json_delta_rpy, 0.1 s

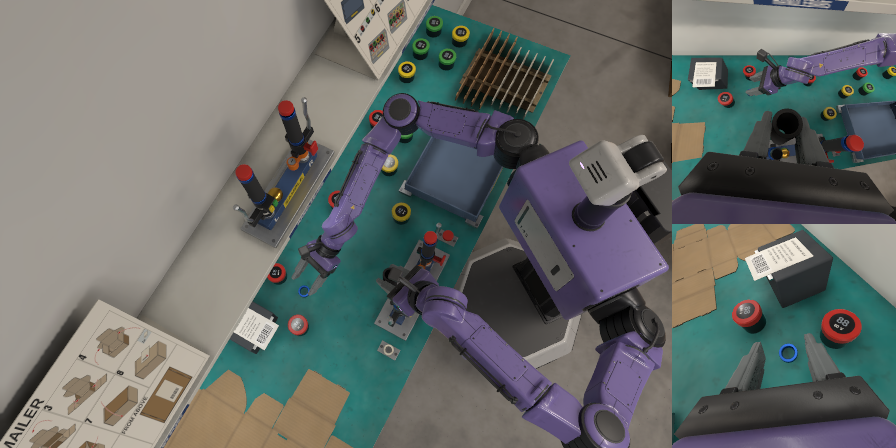R 681 -217 68, 70 29 -65, 38 -92 0, 56. L 485 -70 336, 27 -65 -71, -92 -38 0, 34. Base. Camera 605 214 1556, -4 -35 -94, -92 39 -10

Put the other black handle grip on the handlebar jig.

{"left": {"grip": 0.26}}
